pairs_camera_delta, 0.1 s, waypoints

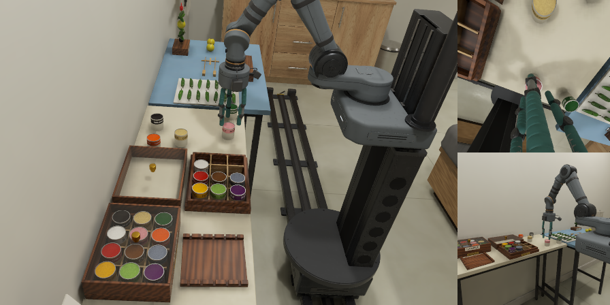R 3 -119 1372, -8 80 60, -93 -27 24, 54. Base. Camera 802, 7 -80 -60

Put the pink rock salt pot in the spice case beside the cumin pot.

position x=-2 y=+17 z=+13 rotation rx=+0.0 ry=+0.1 rz=+0.0 | base forward=+0 left=+1 turn_left=+0.0
